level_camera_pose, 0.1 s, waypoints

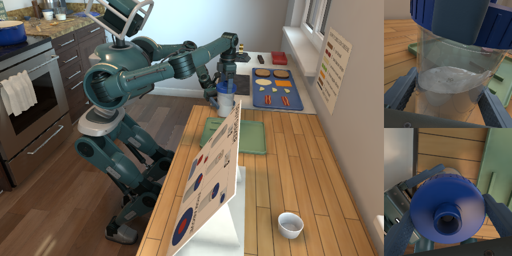R 159 500 1197, 0 100 0, 18 0 -98, 91. L 161 590 1195, 42 20 -89, -90 1 -43, 77. Base. Camera 643, 0 52 86, 100 -1 0
R540625549500600500518500402091 L540647549542520411410501457077 B500500500

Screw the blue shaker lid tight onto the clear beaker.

R540626549500600500446500416081 L540648549542520412410500457067
